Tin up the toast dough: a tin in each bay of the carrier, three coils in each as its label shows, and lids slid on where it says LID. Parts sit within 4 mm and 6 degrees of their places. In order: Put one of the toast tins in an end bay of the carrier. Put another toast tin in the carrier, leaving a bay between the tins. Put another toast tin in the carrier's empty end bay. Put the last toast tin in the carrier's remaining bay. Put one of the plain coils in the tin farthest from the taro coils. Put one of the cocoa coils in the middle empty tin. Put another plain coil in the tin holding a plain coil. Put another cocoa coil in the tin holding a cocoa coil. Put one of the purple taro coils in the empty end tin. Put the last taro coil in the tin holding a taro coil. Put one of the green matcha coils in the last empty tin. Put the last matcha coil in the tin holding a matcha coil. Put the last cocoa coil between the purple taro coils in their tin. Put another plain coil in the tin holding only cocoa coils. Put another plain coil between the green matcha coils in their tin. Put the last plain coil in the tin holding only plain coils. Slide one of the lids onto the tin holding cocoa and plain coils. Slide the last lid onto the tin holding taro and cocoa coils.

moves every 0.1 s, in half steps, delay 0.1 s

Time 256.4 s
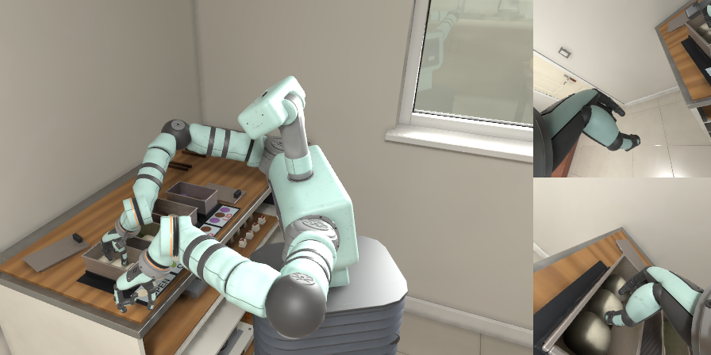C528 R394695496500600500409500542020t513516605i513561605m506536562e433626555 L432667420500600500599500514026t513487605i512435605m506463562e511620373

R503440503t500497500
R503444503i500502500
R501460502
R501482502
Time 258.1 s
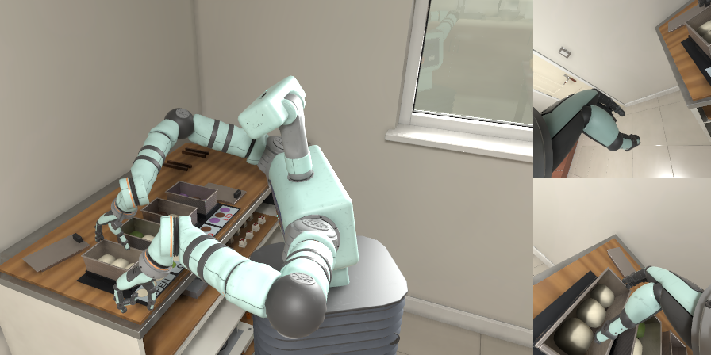C528 R394682496500600500409500542081t513490603i518589604m503589606e436618556 L432667420500600500599500514026t513487605i512435605m506463562e511620373

R478496524501482504500t500515501i500488501m500488500
R471498531501474504500t500512500i500489500m500488500
R465498536501468504500t500512500i500489500m500488500
R462500538500466506500t500512500i500489500m500488500
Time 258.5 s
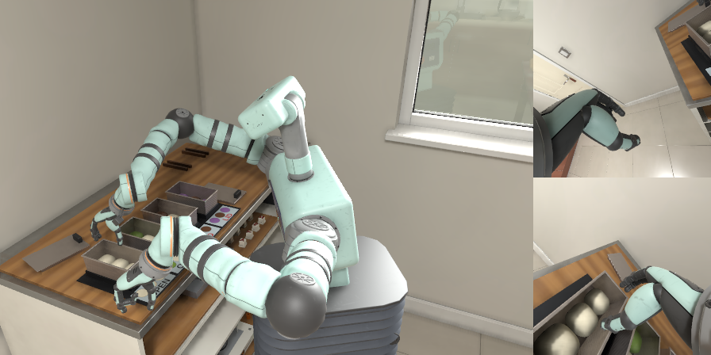C528 R389682500498600501404498529058t513506605i517576606m503576605e435621563 L432667420500600500599500514026t513487605i512435605m506463562e511620373

R462500538500466506500t500506500i500489500m500488500
R462498538501466507500t500504500i500495500m500495500
R462498538499464508500t500503500i500495500m500496500
R462500538498464507500t500503499i500497499m500499499
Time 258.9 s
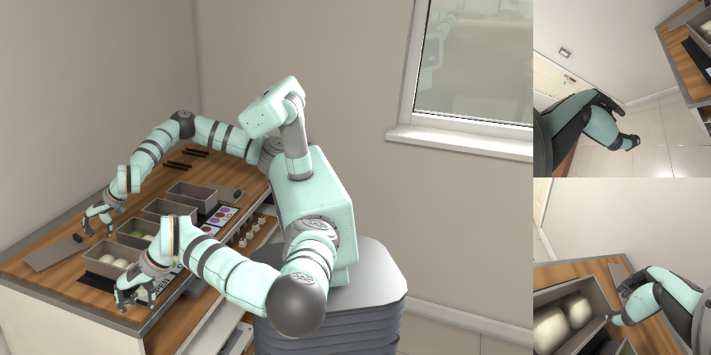C528 R380682508494600501400494503035t513515605i517564606m503563605e435627576 L432667420500600500599500514026t513487605i512435605m506463562e511620373

R460502540500466506500t500501500i500497500m500498500
R460502540498466507500t500501500i500498500m500499500
R462502538497464505500t500505500i500496500m500498500
R463502537498464507500t500501500i501500500m500499500
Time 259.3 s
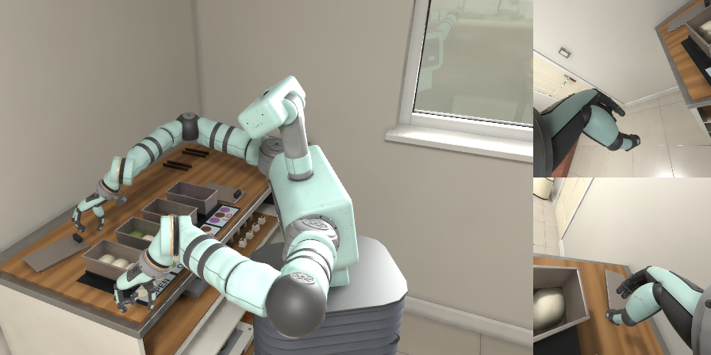C528 R370683516489599497403489477031t513518604i517560605m504561605e437633587 L432667420500600500599500514026t513487605i512435605m506463562e511620373

R463504537498464507500t500499500i500501500
R463506540497464505500i500502500
R462506538497466505500
R463508537497466505500
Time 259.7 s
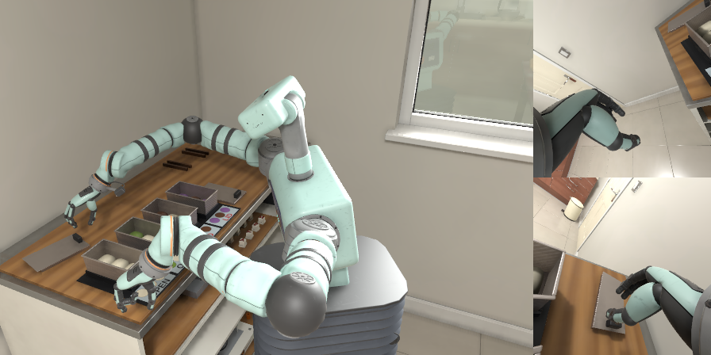C528 R361684524487599492414485451029t513518604i518560605m504560605e439639592 L432667420500600500599500514026t513487605i512435605m506463562e511620373

R465512536497466505500
R467516532497468505500
R474520525497472505500
R486522517497478505500
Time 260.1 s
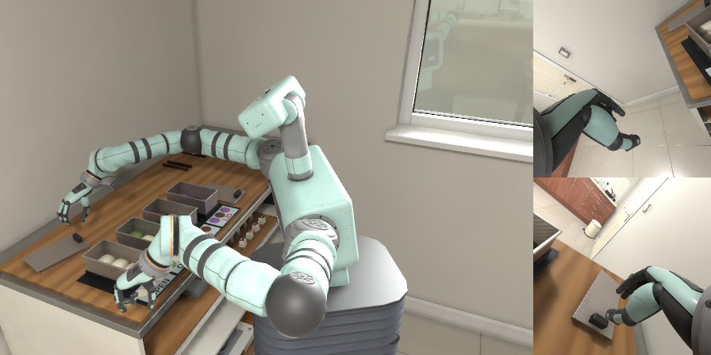C528 R353687532487598486429480432030t513518604i518560605m504560605e438648591 L432667421500600500599500514026t513487605i512435605m506463562e511620373

R495518510498486504500
hold
R501498502
R503496500
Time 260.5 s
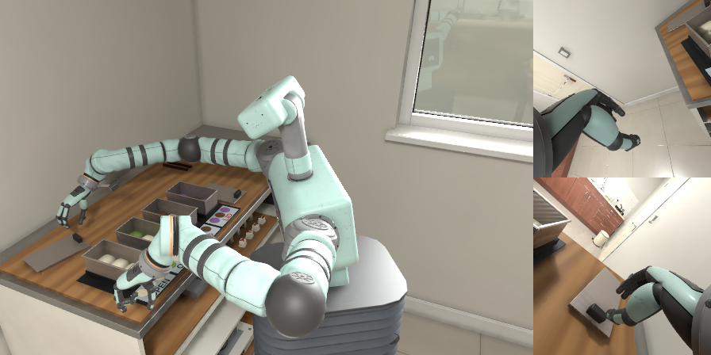C528 R350691534486597483438478425030t513518604i518560605m504560605e437653589 L432667421500600500599500514026t513487605i512435605m506463562e511620373

hold
R503508500
R502524499
R503536497
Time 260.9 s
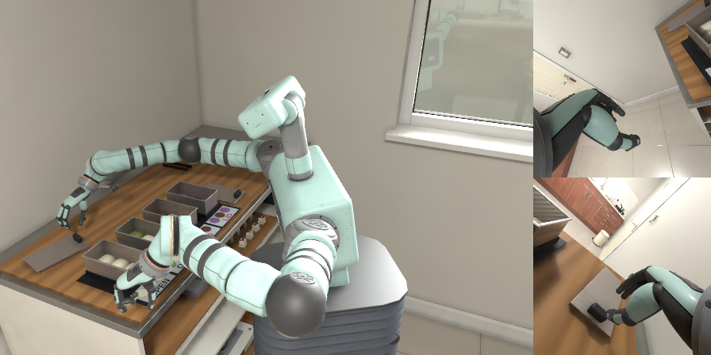C528 R350693534486597483438478425030t513518604i518560605m504560605e437654589 L432667420500600500599500514026t513487605i512435605m506463562e511620373

R504540499
R504536502e498518491
R503528500e496512490
R503518500
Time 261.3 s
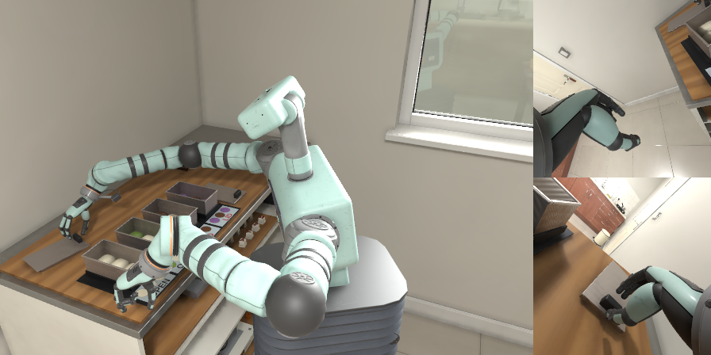C528 R350702534486597483438478425030t513518604i518560605m504560605e437658588 L432667421500600500599500514026t513487605i512435605m506463562e511620373

hold
hold
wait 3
R504496499
hold
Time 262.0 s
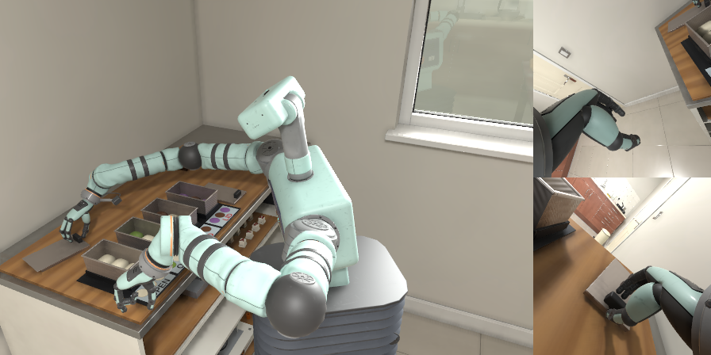C528 R350704534486597483438478425030t513518604i518560605m504560605e437659588 L432667421500600500599500514026t513487605i512435605m506463562e511620373

hold
hold
Rt500506500i500494500m500495500
Rt500511500i500489500m500490500
Rt500508498i500495499m500498499
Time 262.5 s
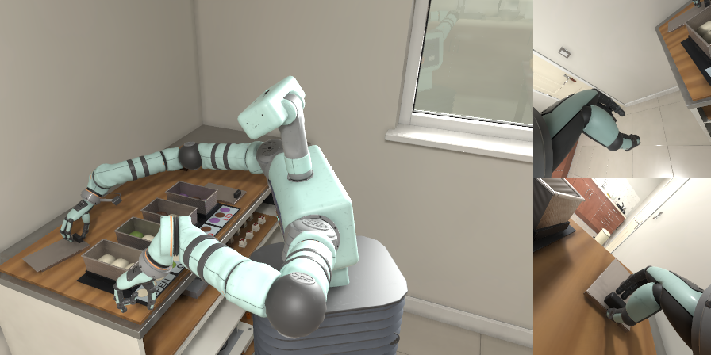C528 R350704534486597483438478425025t513520605i518558605m504558605e437659588 L432667421500600500599500514026t513487605i512435605m506463562e511620373

Rt500501500i500498500m500499500
Rt500498500i500497500m500496500
Rt501510497i500492498m500495499
Rt502523491i499484494m500492497
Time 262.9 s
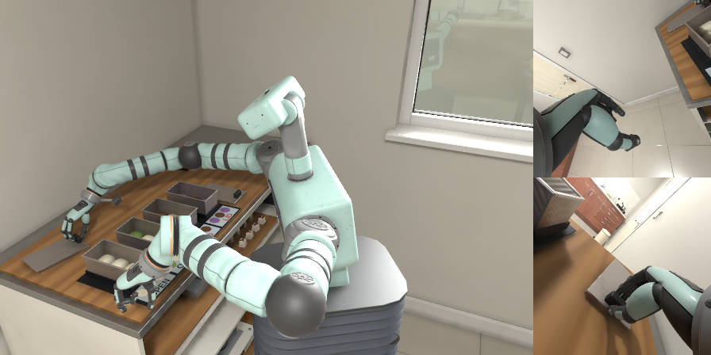C528 R350704534486597483438478425015t513524604i518552605m504553605e437659588 L432667421500600500599500514026t513487605i512435605m506463562e511620373

Rt504531486i499481491m500491496
Rt504528487i499481491
R503496500i500480491m501490496
hold
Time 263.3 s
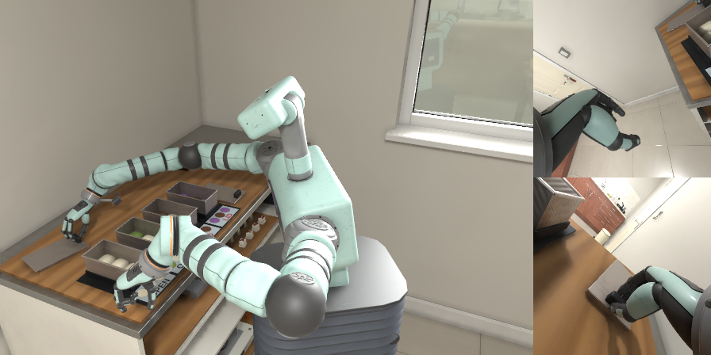C528 R350704534486598483438478425008t513529603i517550605m503550604e437659588 L432667421500600500599500514026t513487605i512435605m506463562e511620373

Rt503526488m501491496
Rt502524489i501481491m500493496
Rt502522490i502483492m500494497
Rt501520492i501485494
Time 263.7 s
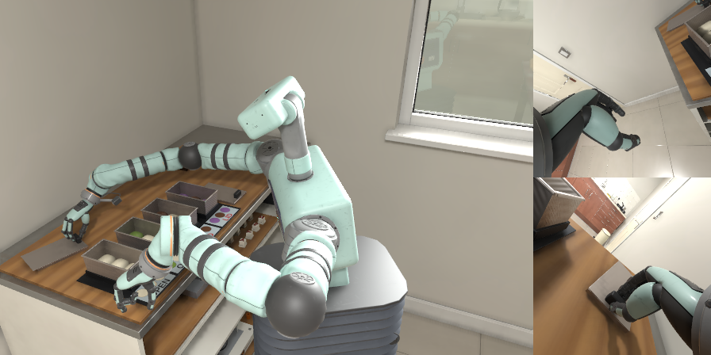C528 R350704534486598483438478425009t513529603i518550605m504550604e437659588 L432667421500600500599500514026t513487605i512435605m506463562e511620373

R503492500t501518493i497487495m500494497
R503486500i496489495
R504478502t503517493
R504470502t503517494
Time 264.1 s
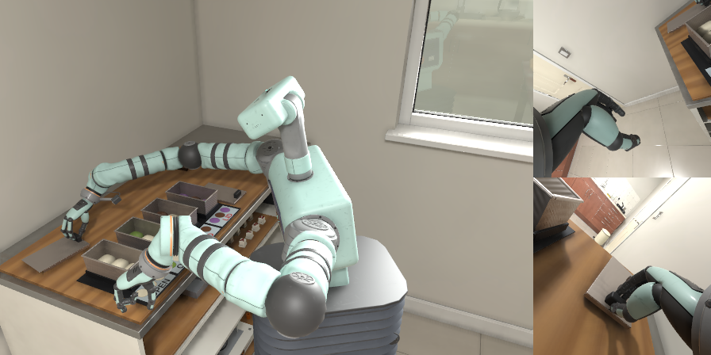C528 R350702534486598483438478425009t512529603i518550605m504551605e437659588 L432667421500600500599500514026t513487605i512435605m506463562e511620373

R503458500t503518493i499487495
R503446500t503521492i499485494m500492497
R510436496500504500500t503522491i499484493
R521426490500508500500t503523490i500482492m500491496
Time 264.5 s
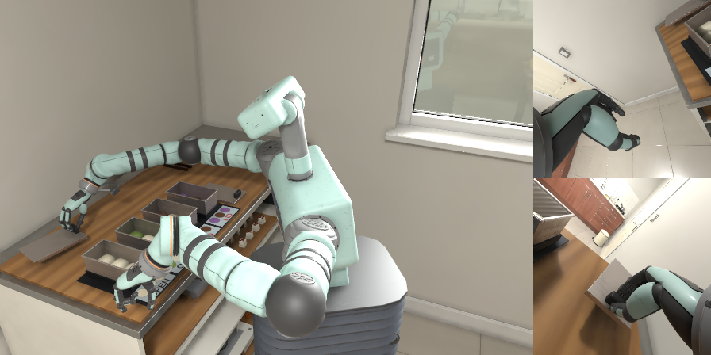C528 R350693534486598483437478425009t512529603i517550605m503551605e437655589 L432667421500600500599500514026t513487605i512435605m506463562e511620373

R541428477500510500500t503522491i501483493m501492497
R568442462500514500500t503521491e520440535
R586460452500514500500t502521492i497486494e523440533
R594478447500514500500t502519493i496488495m500492497
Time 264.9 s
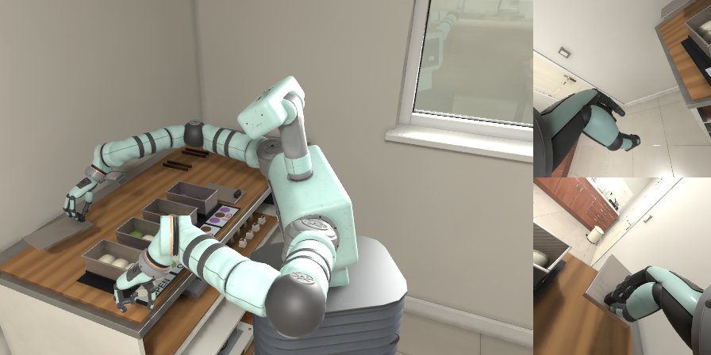C528 R361680527484598485430478432009t513528604i521548605m504551605e440643596 L432667421500600500599500514026t513487605i512435605m506463562e511620373

R596490443499514498500t502517494i496489496m500493497
R596496443499514498500t503516494i498490496m500494497
R596496443500514497500t503514495i499490496
R596496443500514497500t503513496m500495498
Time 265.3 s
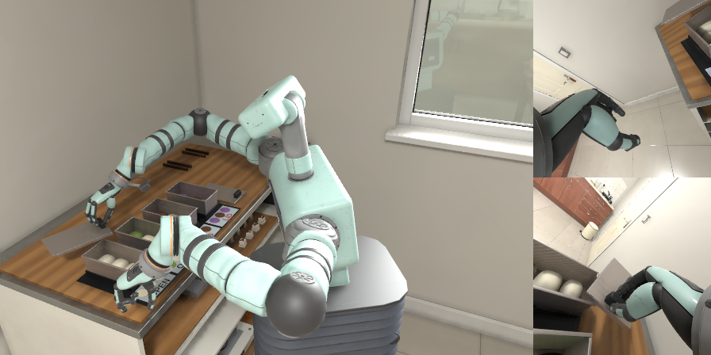C528 R382678515482598487424478439009t513528604i518550605m504551605e444634600 L432667420500600500599500514026t513487605i512435605m506463562e511620373

R596498443499514498500
R596498443499514498500t502515495i499489496
R595496444500512497500
R593498446500512497500
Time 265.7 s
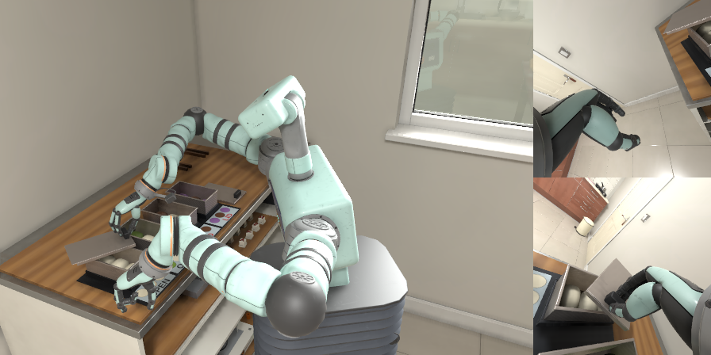C528 R403678502482598489417479448010t513528604i517550605m504550605e441631594 L432667421500600500599500514026t513487605i512435605m506463562e511620373

R587498451499512498500
R578496456499512498500e482474431
R566496464500510500500e488470431
R556498470500508500500
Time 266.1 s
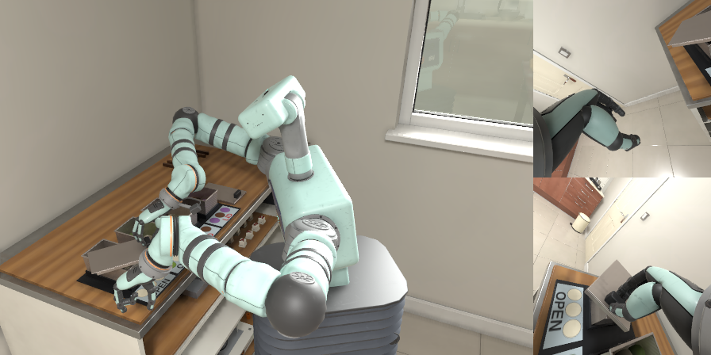C528 R421678492481598491413479455010t513528604i517550605m504550605e437626581 L432667420500600500599500514026t513487605i512435605m506463562e511620373

R543498476499506498500
R531496484500504497500
R522496492
R510496499500502500500t501514495i500489496
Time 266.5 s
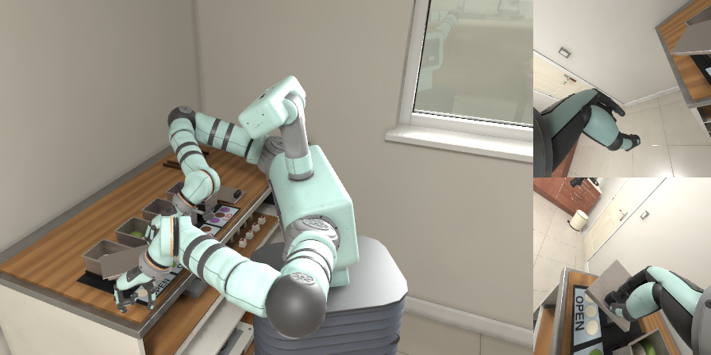C528 R429678487482598492411480459009t513528604i517550605m504550605e436622570 L432667420500600500599500514026t513487605i512435605m506463562e511620373

R504496502
hold
hold
B499501498
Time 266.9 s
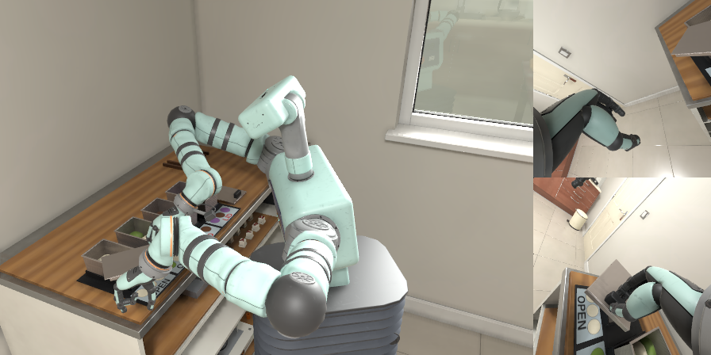C528 R430678486482598492411480460010t513528604i517550605m504550605e436621568 L432667420500600500599500514026t513487605i512435605m506463562e511620373

B497503490
B495506479
B492509469
B490512459
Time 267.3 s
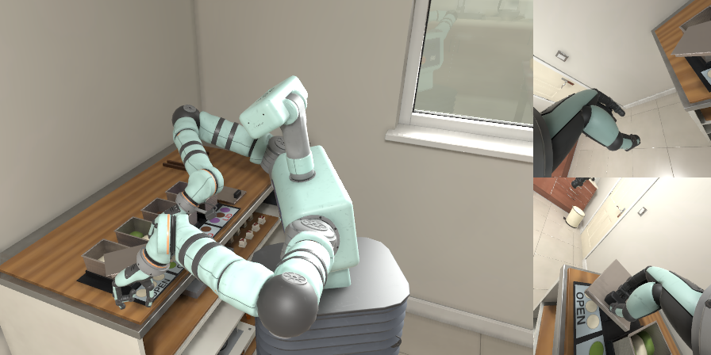C528 R431678490482598493409480464010t513528604i517550605m504550605e439621570 L430667424500600500600500509026t513487605i512435605m506463562e508620373

B487516450
B485518442
B484520435
B483522430
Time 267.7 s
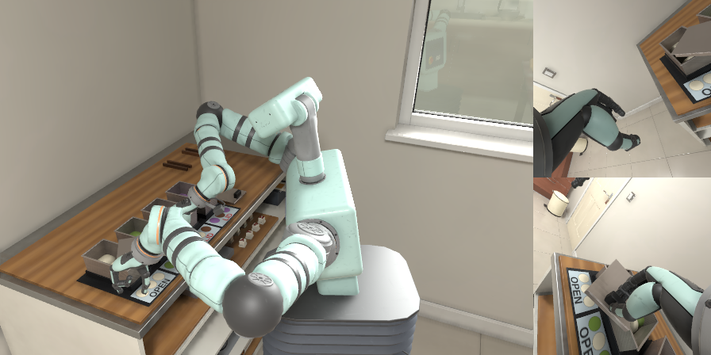C528 R437678500480598496404480479010t513528604i517550605m504550605e456621578 L425667435500600500600500493026t513487605i512435605m506463562e495620373

B482523426
B481524424
B481524423
B482524424
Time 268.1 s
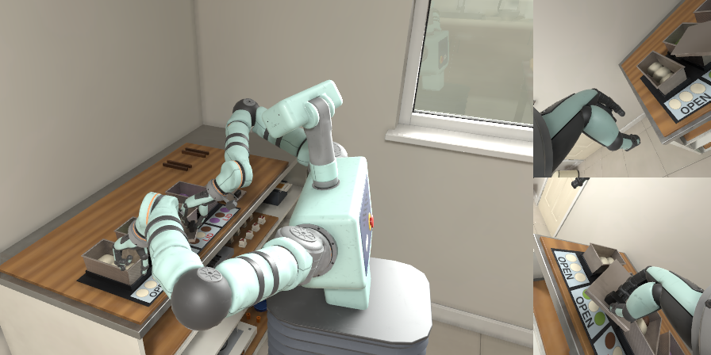C528 R447678514480598500402480501010t513528604i517550605m504550605e484621585 L421667453500600500596500471026t513487605i512435605m506463562e476620376

B482523425
B482522429
R501498502 B484520434
B486518441
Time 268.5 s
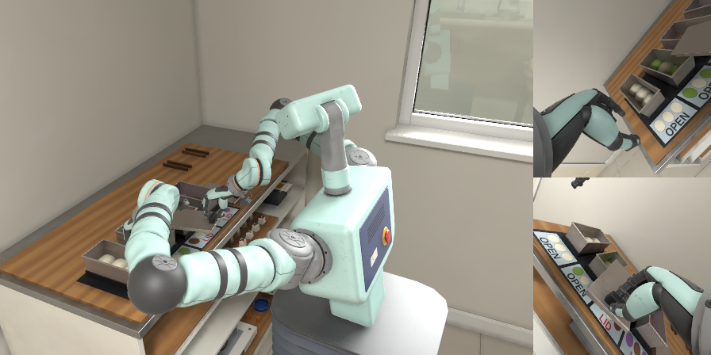C528 R461678524481598505405480523009t513528604i517550605m504550605e513621585 L422667471500600500587500450026t513487605i512435605m506463562e457620384

Rt500514495m500495497 B487516449
B489513458
B492510467
Rt501515494i500488495m500494497 B494507477
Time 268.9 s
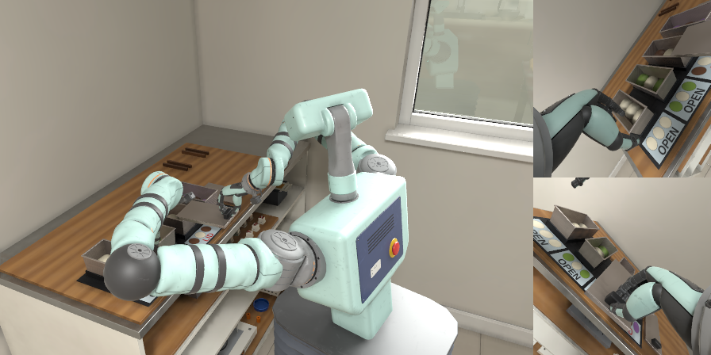C528 R471678529482598508409480537009t513528604i517550605m504551605e533621582 L424667482500600500578500438026t513487605i512435605m506463562e445620392

Rt501516494 B497503488
Rt501517494i499487495
Rt502518493m500493497
Rt502519493i499487495
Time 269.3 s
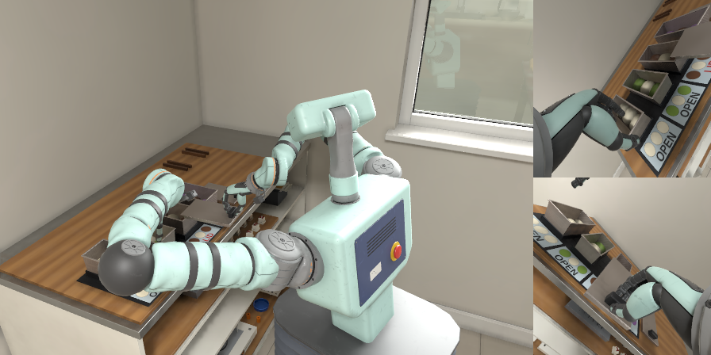C528 R473678530482598508411480540009t512528604i517549605m504551605e538621580 L425667485500600500576500435026t513487605i512435605m506463562e442620395

hold
Rt502518493
hold
hold
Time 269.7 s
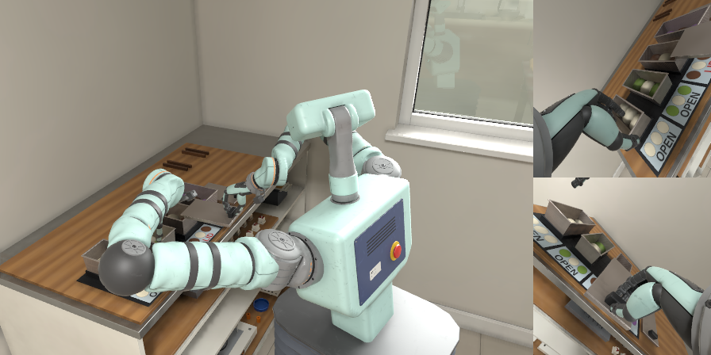C528 R473678530482598508411480540009t512528604i518549605m503551605e538621580 L425667485500600500576500435026t513487605i512435605m506463562e442620394

Rt502517494i499488495m500494497
Rt502516494
hold
R502504499500502500500i499489496
R500520497497506500500
R500530497496506501500
